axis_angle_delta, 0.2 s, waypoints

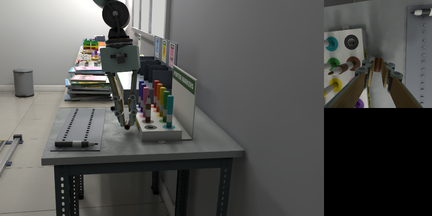R 909 -317 45, 10 -14 -99, -97 19 -13, 18. Base. Camera 823 -1379 388, 18 94 -27, 98 -18 4

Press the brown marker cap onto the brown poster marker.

position: 0.0 -0.1 1.9; rotation: 0.94 -0.18 -0.28 9.7; gripper: 0.0
base: 0.0 0.0 0.0
